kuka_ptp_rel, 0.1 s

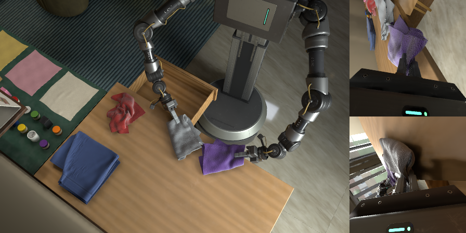R joints 60 37 -123 76 17 7 -19, 565 -174 835, 44 70 -56, -32 -46 -83, 9. L joints 62 29 -128 51 20 35 -14, 611 197 836, 26 -79 -56, -20 52 -83, 9. Torso joints 879. Base. Camera 1282 213 2482, -40 -22 -89, -44 90 -3

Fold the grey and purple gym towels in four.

R: PTP_REL {A1 0.08, A2 0.23, A3 -0.29, A4 0.58, A5 0.11, A6 -0.13, A7 -0.65}
R: GRIP(5.2)
L: PTP_REL {A1 0.08, A2 0.19, A3 -0.26, A4 0.28, A5 0.16, A6 0.41, A7 -0.47}
L: GRIP(4.3)
